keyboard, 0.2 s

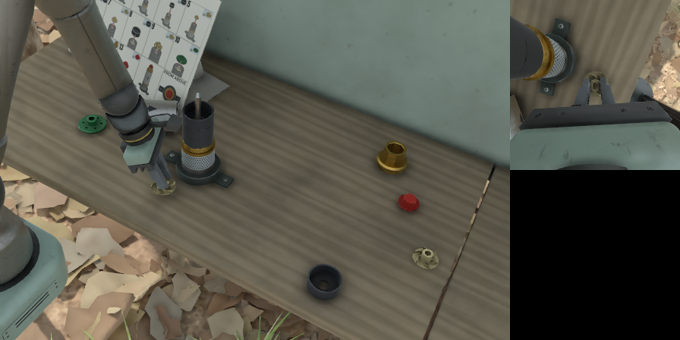R -136 913 872, 34 94 -4, -12 0 -99, 18. Base. Camera 967, 4 71 70, 100 -6 0

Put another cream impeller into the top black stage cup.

> d2 r42 w4 x18
